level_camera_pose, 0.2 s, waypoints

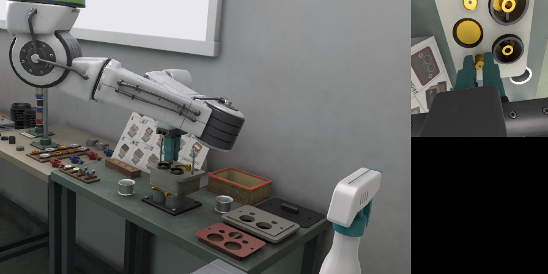R -72 371 1214, 0 100 0, -61 0 -80, 13. Base. Camera 1306, 2 24 97, 100 -8 0
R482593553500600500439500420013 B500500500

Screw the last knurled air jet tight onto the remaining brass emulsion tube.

R482593554500600500438500421000
